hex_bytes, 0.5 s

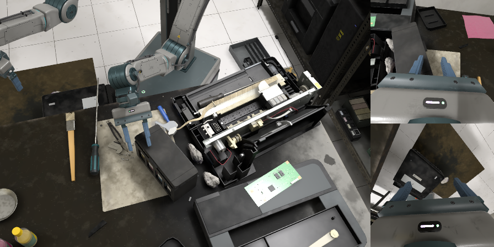R -605 1069 791, 0 100 0, -87 0 49, 110. L -102 980 497, 24 61 -75, -96 0 -29, 46. Camera 1126, 3 86 50, 100 -4 0

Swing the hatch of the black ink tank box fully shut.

7FC8067FE80080080000074E81288E800800800951
